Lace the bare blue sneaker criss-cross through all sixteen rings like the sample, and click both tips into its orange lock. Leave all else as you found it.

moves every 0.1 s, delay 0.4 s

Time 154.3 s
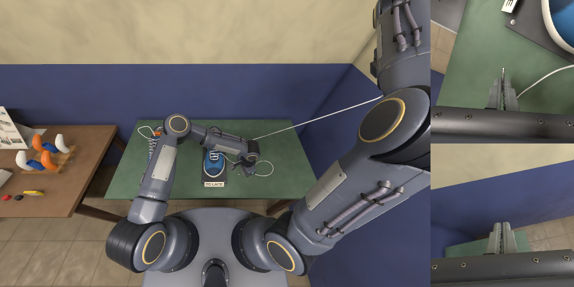C554 R634561339564577491486500401003e565531274 L539678331503600501469499595004e462590331 E500554

L467472514502524494500e451498492
L467480520501516493500e452505492
L467489525500508493500e457510492
L469499529499500493500
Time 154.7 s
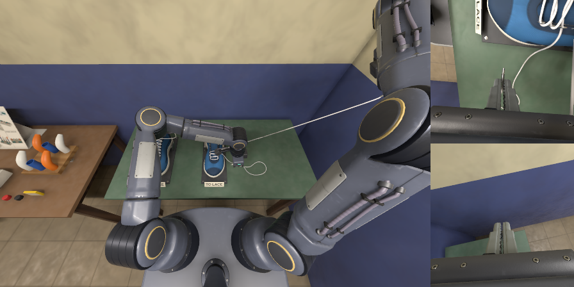C554 R634561339564577491486500401003e565531274 L527662335513599503507496600004e442583329 E500554

L472508529498495494500
L478514526498493495500
L483516520498493496500
L489516511
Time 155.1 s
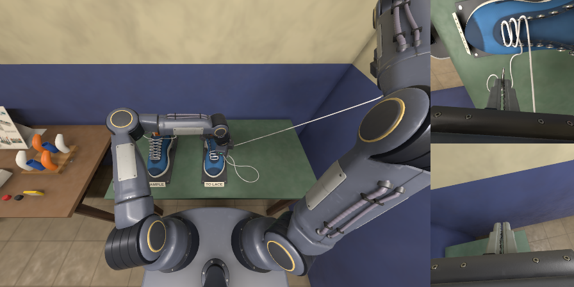C554 R634560339564577491486500401003e565531274 L514655345523597501526493596004e424586326 E500554

L494515505500498499500
L498510500
hold
hold
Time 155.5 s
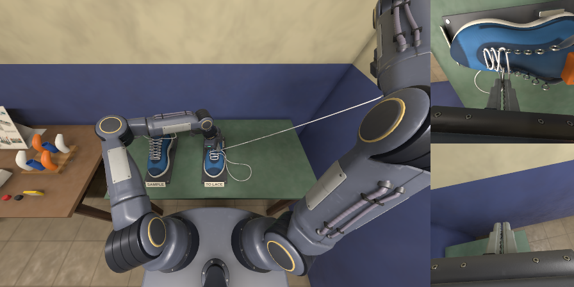C554 R634560339564577491486500401003e565531274 L505662355529596500517495598004e417592324 E500554

hold
L497500500
L495501500e496504499
L494501500e495506499
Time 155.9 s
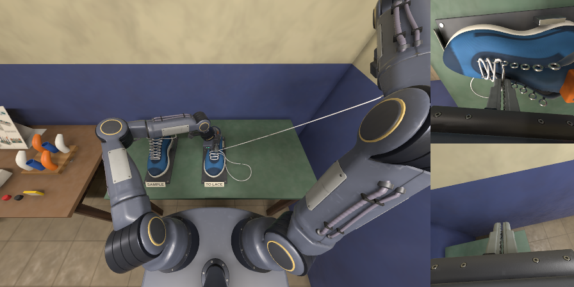C554 R634560339564577491486500401003e565531274 L504664355529596500516495599004e416593325 E500554

L495501500500499500500
L494501500499498501500
L493502500499497503500
L492502501499496504500
L493502501498496504500
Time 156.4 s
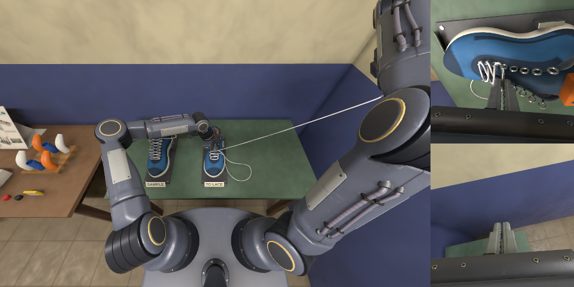C554 R634560339564577491486500401003e565531274 L503665356529596500516495599004e415594324 E500554

L495501500
L498500499500499501500
hold
hold
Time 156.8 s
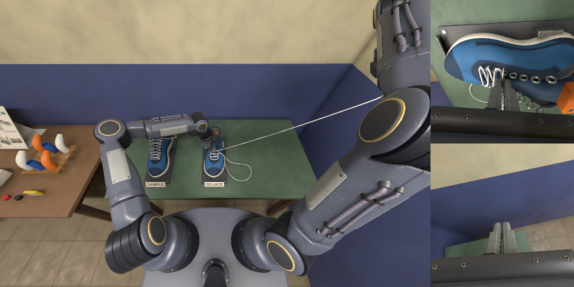C554 R634560339564577491486500401003e565531274 L500666356526597500512497599004e415593324 E500554

hold
L501499499500500500510
L501499499500500500509
hold
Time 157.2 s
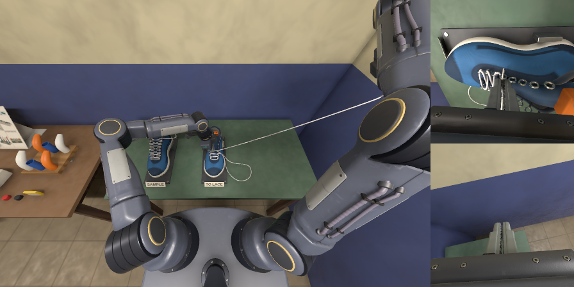C554 R634560339564577491486500401003e565531274 L499666356524597500510498599004e415593324 E500554

hold
hold
hold
hold
L500495499
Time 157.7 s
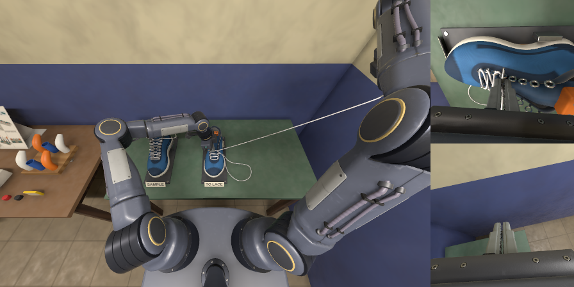C554 R634560339564577491486500401003e565531274 L499666356524597500510498599013e416593324 E500554

L500490499
L500486499
L498485499501500500500
L494491499508498500500
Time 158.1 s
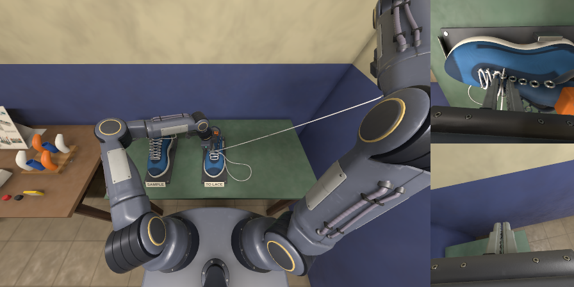C554 R634560339564577491486500401003e565531274 L499666356524597500510498599013e416592324 E500554

L488499498515496500500e484486487
L485504497520495499500e483485485
L485504497521495499500e484484485
L486504497520496499500e489485487
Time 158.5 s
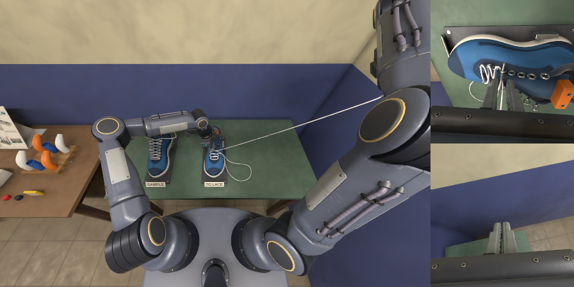C554 R634560339564577491486500401003e565531274 L499661357524597501510496599013e414588322 E500554

L487503497518496500500e492492491
L492502497512498500500e495496495
L497500499
hold
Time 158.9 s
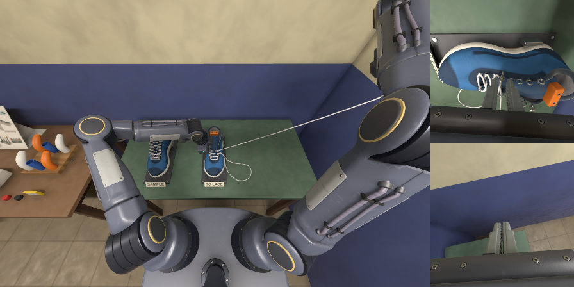C554 R634560339564577491486500401003e565531274 L493663356524591533502466594013e408581316 E500554

hold
L501504502500501500500
L502509505500503500500
L503511505
